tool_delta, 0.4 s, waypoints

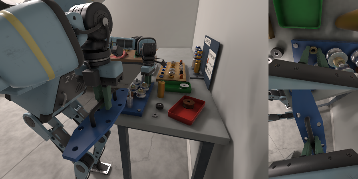R -91 204 322, 1 100 2, 96 0 -29, 12. L 75 341 751, 0 100 -1, -45 -1 -89, 24. Base. Camera 374, -2 45 89, 100 4 0

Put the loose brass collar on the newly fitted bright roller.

R500499495500500500488 L492505464500500495490 B500500500
